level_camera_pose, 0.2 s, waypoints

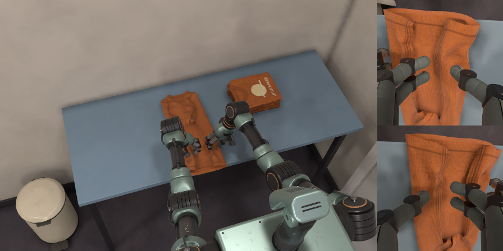R 123 1541 917, -31 95 -9, -88 -32 -35, 26, tips 0 -22 145, 12 21 147, -12 21 147. L 17 1541 884, 29 95 10, -91 31 -27, 26, tips 0 22 145, 12 -21 147, -12 -21 146. Base. Camera 1616, 1 84 55, 100 -1 0
R531885479469595491412468465026t500500500i500500500m500500500 L504885471529595510409531473026t500500500i500500500m500500500 B500500500

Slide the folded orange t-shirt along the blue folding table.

R532882479475596492415474454028t500499500m500501500 L503882470525596508405526484028t500501500
